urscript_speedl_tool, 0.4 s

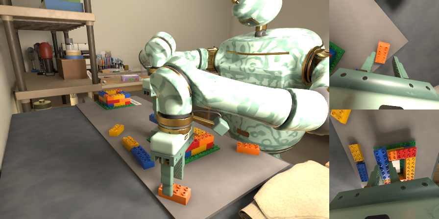R -10 212 616, 1 100 1, 78 -1 63, 24. L 19 269 352, 0 100 0, -43 0 -90, 48. Base. Camera 323, 0 30 95, 100 0 0

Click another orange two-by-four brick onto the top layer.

speedl(in_tool([-0.047, -0.007, 0.034, -0.01, 0.02, 0.13]), a=5) # right
rq_move(255) # right
speedl(in_tool([0.000, 0.000, 0.000, 0.00, 0.00, 0.00]), a=5) # left
rq_move(145) # left
set_base([0.000, 0.000, 0.000])
